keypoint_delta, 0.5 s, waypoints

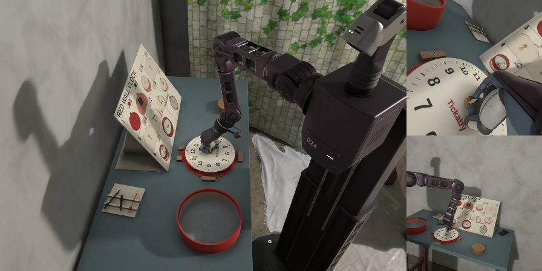R 35 1066 948, 1 100 0, -95 1 -31, 7, tips 14 25 90, 15 51 90, 5 37 56, -9 35 50, -18 34 45. Base. Camera 1092, 1 72 70, 100 -1 0

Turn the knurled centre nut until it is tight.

R500501496497500508497499488t500497500i500503500m500500499r500500500l500500500 B500500500
